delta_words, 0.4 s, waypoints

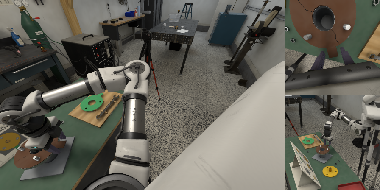R -354 462 190, 1 100 0, -14 0 99, 51. Base. Camera 575, 0 68 73, 100 0 0

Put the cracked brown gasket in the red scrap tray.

R down 1 close 50 B500500500
